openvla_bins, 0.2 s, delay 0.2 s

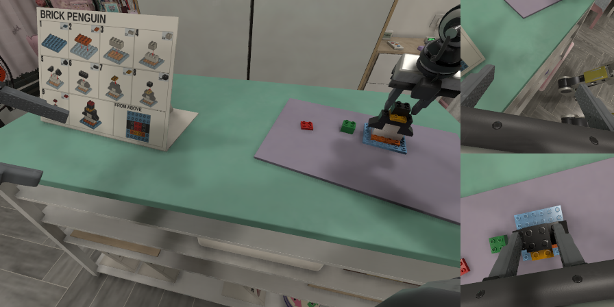R 401 -111 500, 20 41 89, 89 30 -34, 44. L -241 -16 279, 75 30 59, 25 70 -67, 110. Base. Camera 355, 0 -75 -67

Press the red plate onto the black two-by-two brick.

128 118 119 128 128 128 101 128 128 128 128 128 128 255 128 128 128
